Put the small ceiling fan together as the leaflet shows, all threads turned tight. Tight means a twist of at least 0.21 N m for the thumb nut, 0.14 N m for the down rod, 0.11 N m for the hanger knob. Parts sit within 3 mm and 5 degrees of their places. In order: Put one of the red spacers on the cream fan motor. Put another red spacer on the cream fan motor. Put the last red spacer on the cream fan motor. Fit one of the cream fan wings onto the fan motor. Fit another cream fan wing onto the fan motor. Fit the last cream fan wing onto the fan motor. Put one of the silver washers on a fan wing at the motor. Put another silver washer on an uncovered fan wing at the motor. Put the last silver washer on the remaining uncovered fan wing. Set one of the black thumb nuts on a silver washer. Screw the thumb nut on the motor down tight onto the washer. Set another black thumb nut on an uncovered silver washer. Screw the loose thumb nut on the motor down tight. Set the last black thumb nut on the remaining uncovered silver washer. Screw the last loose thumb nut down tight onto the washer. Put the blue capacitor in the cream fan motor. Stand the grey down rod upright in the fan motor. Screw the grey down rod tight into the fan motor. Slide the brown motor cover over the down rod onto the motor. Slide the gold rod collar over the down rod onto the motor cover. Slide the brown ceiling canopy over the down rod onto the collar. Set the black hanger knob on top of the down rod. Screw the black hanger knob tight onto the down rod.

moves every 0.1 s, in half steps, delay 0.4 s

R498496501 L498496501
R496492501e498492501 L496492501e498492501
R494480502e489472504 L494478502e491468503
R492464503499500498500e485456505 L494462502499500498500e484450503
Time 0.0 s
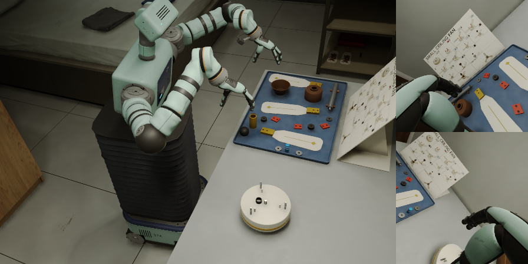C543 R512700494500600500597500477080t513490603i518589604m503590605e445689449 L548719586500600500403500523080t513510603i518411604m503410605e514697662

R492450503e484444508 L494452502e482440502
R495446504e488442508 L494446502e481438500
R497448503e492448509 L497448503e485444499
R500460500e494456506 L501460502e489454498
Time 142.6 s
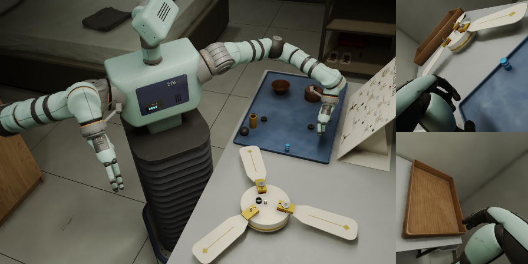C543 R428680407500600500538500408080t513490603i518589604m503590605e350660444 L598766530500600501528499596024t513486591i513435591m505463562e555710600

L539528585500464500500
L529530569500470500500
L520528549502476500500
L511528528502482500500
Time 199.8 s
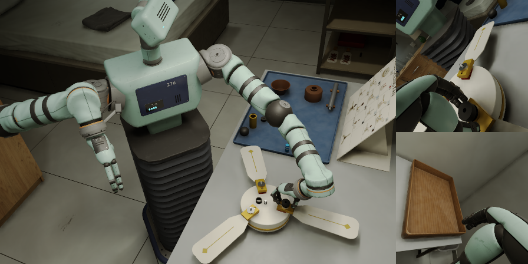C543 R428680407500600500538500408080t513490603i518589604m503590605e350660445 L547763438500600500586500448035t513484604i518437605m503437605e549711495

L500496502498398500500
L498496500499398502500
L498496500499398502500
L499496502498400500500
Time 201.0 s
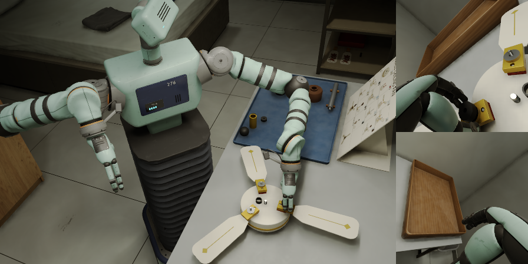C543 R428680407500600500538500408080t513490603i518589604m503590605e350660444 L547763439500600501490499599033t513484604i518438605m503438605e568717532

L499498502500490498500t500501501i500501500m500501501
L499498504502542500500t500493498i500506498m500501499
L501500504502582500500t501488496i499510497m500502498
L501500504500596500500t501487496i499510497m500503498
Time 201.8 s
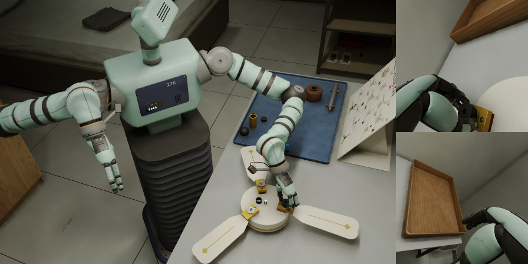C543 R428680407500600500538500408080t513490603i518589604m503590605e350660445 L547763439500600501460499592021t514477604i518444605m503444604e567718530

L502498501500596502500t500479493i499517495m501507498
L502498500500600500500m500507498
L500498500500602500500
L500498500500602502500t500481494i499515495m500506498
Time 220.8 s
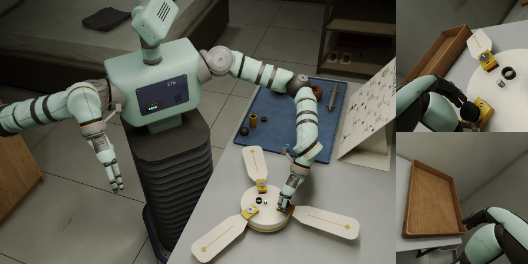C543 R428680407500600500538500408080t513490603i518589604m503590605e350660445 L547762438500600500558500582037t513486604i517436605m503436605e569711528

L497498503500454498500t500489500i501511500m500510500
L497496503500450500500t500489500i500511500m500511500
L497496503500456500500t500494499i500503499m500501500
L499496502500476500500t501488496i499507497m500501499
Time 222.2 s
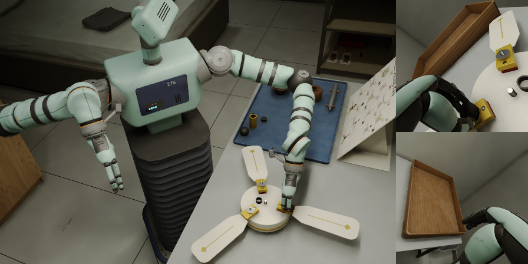C543 R428680407500600500538500408080t513490603i518589604m503590605e350660444 L547762438500600500524500597018t511476604i518444605m503446604e571708531

L499504502500546500500
L498502500500554500500
L496502501500552500500t501476491m501504499
L495502503500534500500
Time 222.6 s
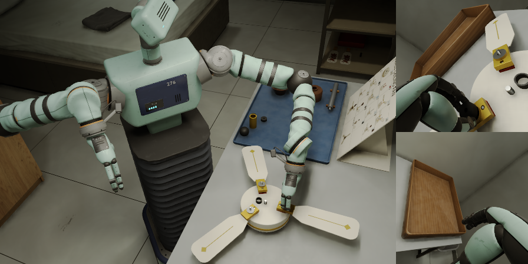C543 R428680407500600500538500408080t513490603i518589604m503590605e350660444 L547763439500600500536500593018t513475604i517443605m503446604e570709531

hold
Lt495477490i501519493m500502499
hold
L493502506502506500500
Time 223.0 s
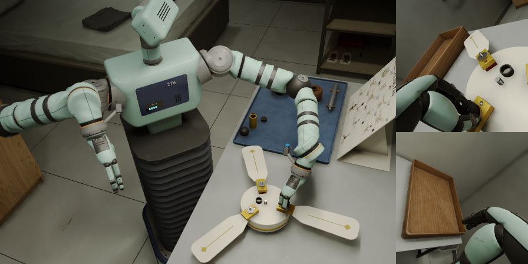C543 R428680407500600500538500408080t513490603i518589604m503590605e350660444 L548763438500600499565500576017t519475604i516443605m503448604e569711527

L493502506502516500500t494477491i500520493
L493502504500526500500
L493502504500520502500t492478491m501502499
hold
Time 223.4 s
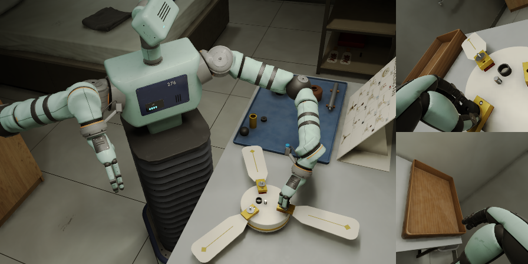C543 R428680407500600500538500408080t513490603i518589604m503590605e350660445 L548763438500600500566500575017t519475604i517442605m503448604e569711526

hold
L495502505500492500500t497484494i501516495
L496502507502482500500t497494499i501505499m500501500
L495502505502480500500t500501500i500499500m500499500
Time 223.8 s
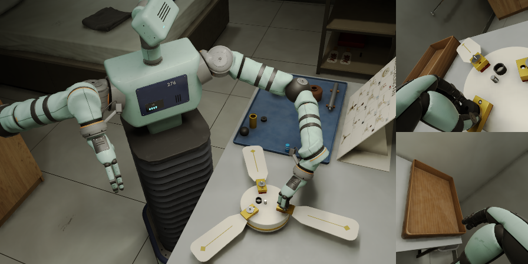C543 R428680407500600500538500408080t513490603i518589604m503590605e350660445 L548763438499600500574501568016t519475604i516442605m503449603e568711524

L495502505500484500500i500499500m500499500
L495502505500488500500t500502500i500498500m500498500
L497498505t500502500i500498500m500497500
L497492503500498500500t499507500i500495500m500493501
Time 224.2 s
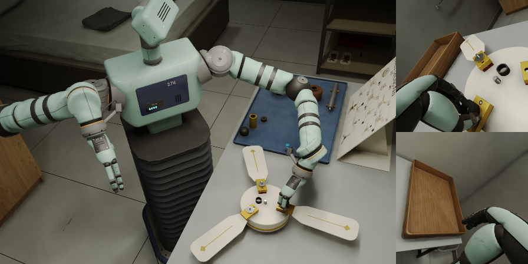C543 R428680407500600500538500408080t513490603i518589604m503590605e350660445 L548763438500600500565500576018t519476604i516441605m503448604e569711526

L497484503t497509500i501493500m500488501
L499478502t495508501i501495500m501487501
L499476502i501499500m501493501
L499484502t496502501m501498501
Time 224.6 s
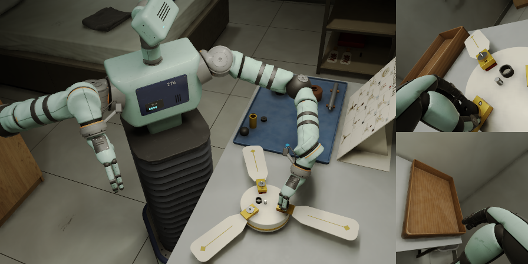C543 R428680407500600500538500408080t513490603i518589604m503590605e350660445 L547763438500600500561500580025t519479604i516438605m503444604e569710528

Lt498501500m500501500
Lm500501500
hold
hold
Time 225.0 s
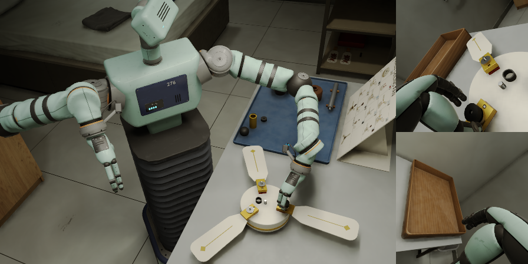C543 R428680407500600500538500408080t513490603i518589604m503590605e350660445 L547759438500600500561500580040t514487605i517434605m503433605e570708528

R499492502 L499498502
R499486504e502492500 Le495496495
R499480504e502482501 L498500500e492492494
R499474502e501474504 Le488490494
R497470503e503472503 Le486492495
R499464502e503466503 Le485488495
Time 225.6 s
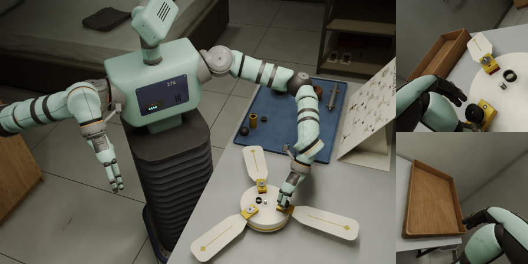C543 R428679407500600500538500408080t513490603i518589604m503590605e350659445 L547759438500600500561500579040t513487605i517434605m503434605e570708528

R499462502e503464503 Le482486494
R499460502e503460503 Le482482494
R499460502e503460503 Le482482494
R498460500e503460503 L499498502e482484494
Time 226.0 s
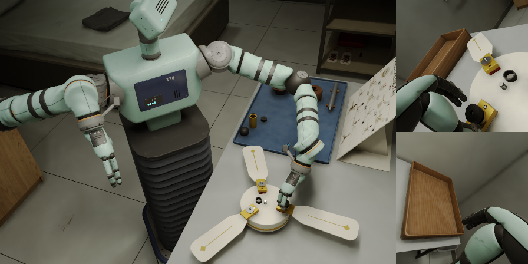C543 R428673407500600500538500408080t513490603i518589604m503590605e350652446 L547759438499600500561500579040t513487605i517434605m503434605e567705527

R500460500e503462503 Le482484494
R500462502e502462501 Le482484492
R499466502e502466501 Le482484492
R499470502e502470501 Le484486493
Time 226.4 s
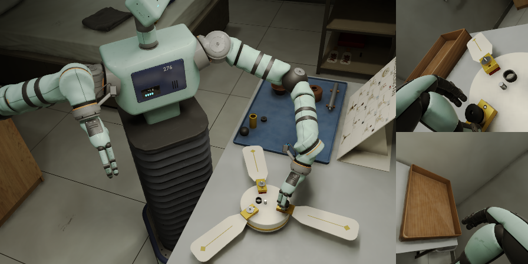C543 R428665407500600500538500408080t513490603i518589604m503590605e350643447 L547759438500600500561500579040t513487605i517434605m503434605e564701527

R498474500e502476500 L499496502e486490495
R500480500e502484500 Le490492494
R500488502e504488499
Re502496500
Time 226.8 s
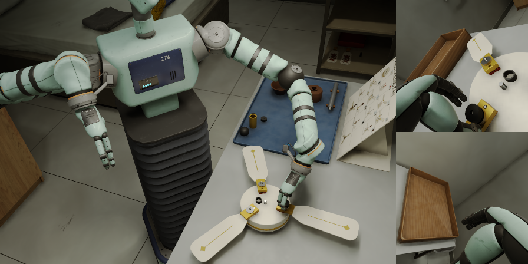C543 R428657407500600500538500408080t513490603i518589604m503590605e350635448 L547759438499600500561500579040t513487605i517434605m503434605e560697526

hold
hold
R499494502
hold
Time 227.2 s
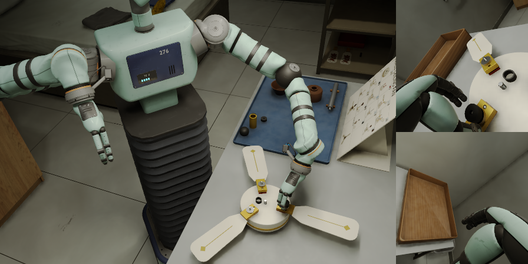C543 R428654407500600500538500408080t513490603i518589604m503590605e350632448 L547759438500600500561500579040t513487605i517434605m503434605e559696525

L501492504t499501500i500499500m500499500
L507482519500506498500
L513472538500512498500
L519474563498516500500
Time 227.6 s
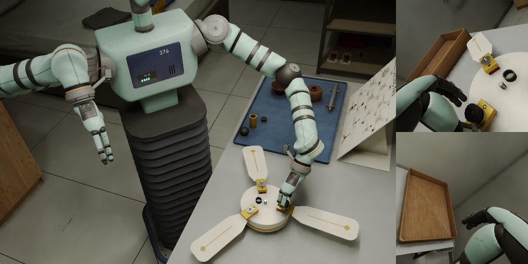C543 R428654407500600500538500408080t513490603i518589604m503590605e350632448 L547759438500600500561500579040t513487605i517434605m503434605e559696526

L524482587498518500500
L527492607500520500500
L528496619500522500500
L523498626500524502500
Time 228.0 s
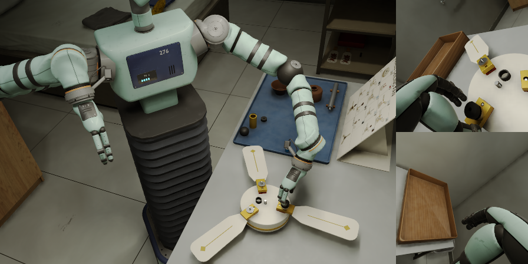C543 R428654407500600500538500408080t513490603i518589604m503590605e350632448 L549755444501600499565500576041t512488605i517434605m503433605e563693533

L520502629500524502500
L514504628500524502500
L508504630502524501500
L504506631502524500500
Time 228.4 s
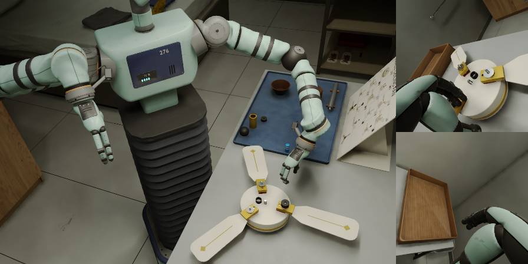C543 R428654407500600500538500408080t513490603i518589604m503590605e350632448 L555754468501600498576501565042t512488605i517434605m503433605e568689553

L502508629502526500500e495452567
L498508630502526501500e492448561
L491508629502526501500e490446554
L485512629502526500500
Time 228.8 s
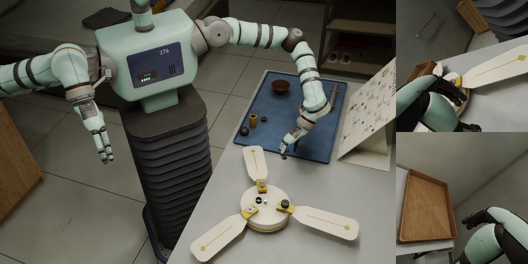C543 R428654407500600500538500408080t513490603i518589604m503590605e350632448 L558756495500600498586501550042t512488605i517434605m503433605e568681573

L481514628502526500500
L476516627502526501500
L472520624504528501500
L468524616502528500500
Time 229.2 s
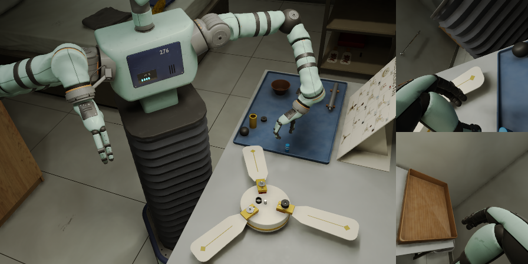C543 R428654407500600500538500408080t513490603i518589604m503590605e351632448 L557758524500600499595500533042t512488605i517434605m503433605e566669586

L465526607502526500500
L469530587502520500500e493498514
L472532566502518500500
L481530539502514500500
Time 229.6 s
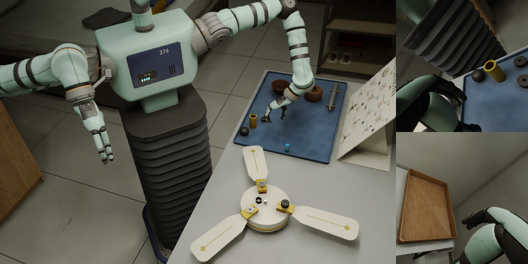C543 R428654407500600500538500408080t513490603i518589604m503590605e351632448 L552763550500600500599500513042t512488605i517434605m503433605e563660592

L489524521500508500500
L494512510
L497502503
hold
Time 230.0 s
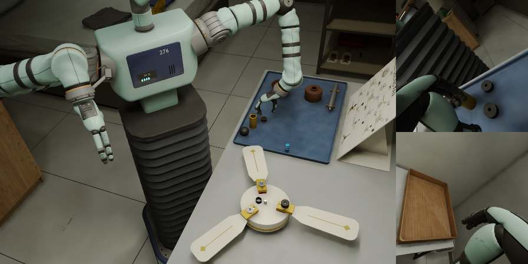C543 R428654407500600500538500408080t513490603i518589604m503590605e351632448 L546770568500600500600500498042t512488605i517434605m503433605e561663596

hold
hold
hold
hold
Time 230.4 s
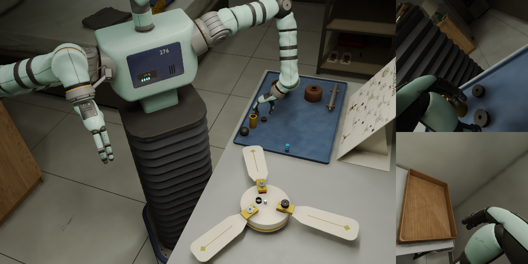C543 R428654407500600500538500408080t513490603i518589604m503590605e351632448 L545773569500600500600500495042t512488605i517434605m503433605e561665597

L500496500
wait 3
L499512502
L499528502500502498500
L499532502
L499528502t500497500i500503500m500503500
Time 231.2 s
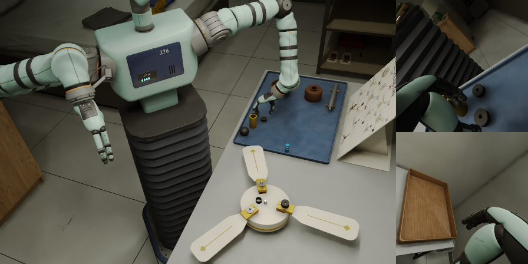C543 R428654407500600500538500408080t513490603i518589604m503590605e351632448 L545773569500600500600500495042t512488605i517434605m503433605e561665596

L499522502t500495500i500505500m500505500
L498514500
L498506500t500495500i500505500m500505500
Lt500495500i500506500m500505500
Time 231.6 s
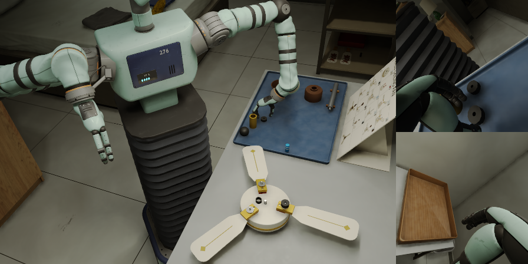C543 R428654407500600500538500408080t513490603i518589604m503590605e351632448 L545779570500600500600500494042t512488605i517434605m503433605e559672598

Li500506500m500505500
Lt500496500i500506500m500505500
Lt500495500i500506500m500505500
Lt500500499i500501500m500505500
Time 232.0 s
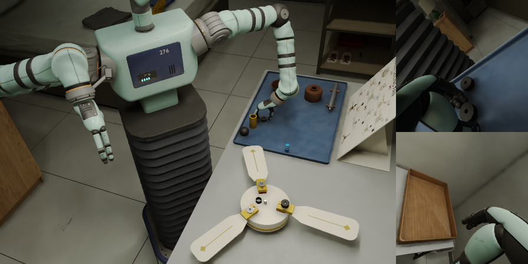C543 R428654407500600500538500408080t513490603i518589604m503590605e351632448 L545782570500600500600500494030t513482605i517439606m503439605e559675599

Lm500505500
Lt500497499i500504499m500500499
L498492500t501489498i500509498m500501499
L498486500t501482496i500512496m500503498
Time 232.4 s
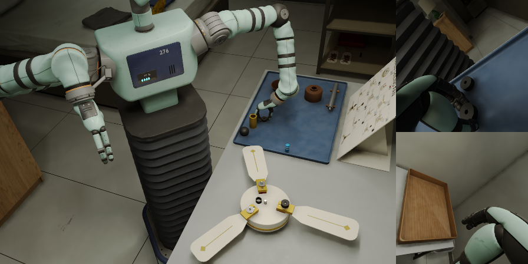C543 R428654407500600500538500408080t513490603i518589604m503590605e351632448 L545782570501600500600499494022t512480605i517444606m503445605e559675599

L498480500i500511497
L498476500
L499474502t502484496m500504499
L500472502i499512496
